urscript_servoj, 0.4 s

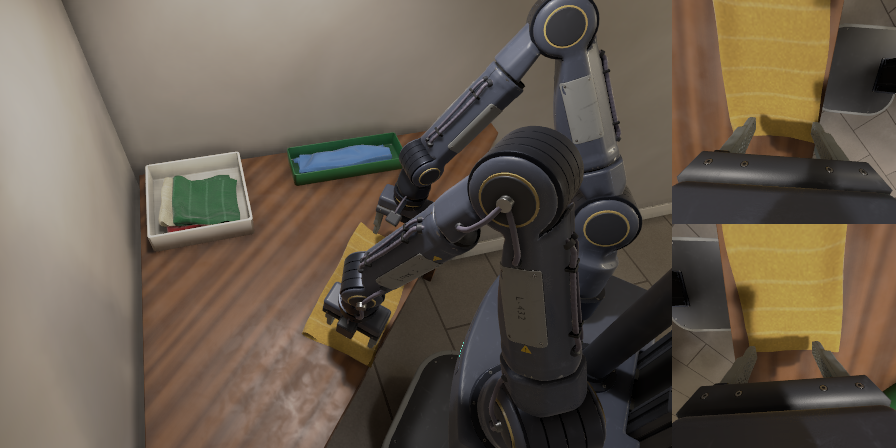R joints -8 36 5 119 -40 32 -48, 400 -121 44, 6 6 -100, 99 9 6, 80. L joints -48 43 -47 124 35 26 -112, 378 130 44, 7 -8 -99, -100 0 -7, 80. Torso joints 460. Base. Camera 233 518 889, 28 -56 -78, -87 -49 4
servoj([-0.1416, 0.6283, 0.0849, 2.0709, -0.7061, 0.5588, -0.8354]) # right
rq_move(70) # right
servoj([-0.8439, 0.7573, -0.8177, 2.1678, 0.6092, 0.4497, -1.9544]) # left
rq_move(71) # left
set_torso([0.460])
set_base([0.000, 0.000, 0.0000])

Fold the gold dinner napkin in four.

servoj([-0.0819, 0.7247, 0.1222, 1.9549, -0.6458, 0.6215, -0.9163]) # right
servoj([-0.7594, 0.8501, -0.7760, 2.0532, 0.6479, 0.5336, -1.8931]) # left
